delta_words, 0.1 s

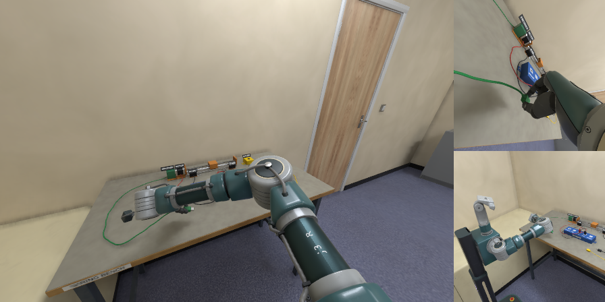R -165 443 468, 39 88 26, -19 -20 96, 4, tips 15 34 124, 16 60 125, 7 45 63, -10 42 56, -22 42 51. Base. Head -17 23. Camera 521, 0 39 92, 100 0 0

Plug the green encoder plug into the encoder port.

R right 9 up 17 away 18 tipaway 4 cw 10 tipleft 12 close 4t505533484i506469483m500500500r500500501l500500500 B500500500 E500499
